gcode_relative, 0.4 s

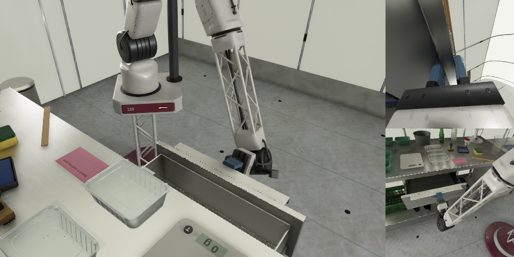R 849 281 838, 63 -64 43, -30 30 90, 23. Camera 1462 105 1412, -82 10 -57, 11 99 1

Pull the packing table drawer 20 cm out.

G91 G1 X-18.5 Y18.9 Z-0.1 A0.0 B0.0 C0.0 S0.2
